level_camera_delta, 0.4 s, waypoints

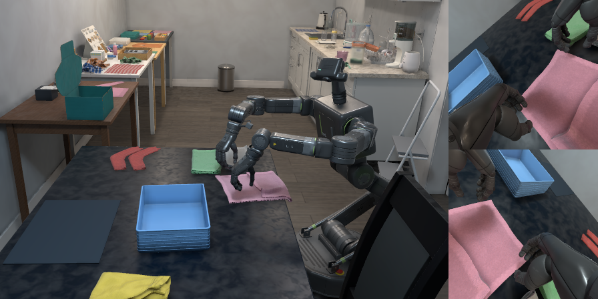R 49 800 1841, 25 97 7, -78 24 -58, 28, tips 15 25 124, 21 68 125, 4 68 125, -13 69 121, -28 71 109. L 106 800 1632, 25 97 7, 97 -24 -10, 28, tips 15 -25 124, 21 -68 125, 4 -68 125, -13 -69 122, -28 -71 109. Base. Camera 1632, 1 37 93, 100 -2 0

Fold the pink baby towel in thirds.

R443525495497511522501t500500500i500500500m500500500r500500500l500500500 L444526489492489520501t500500500i500500500m500500500r500500500l500500500
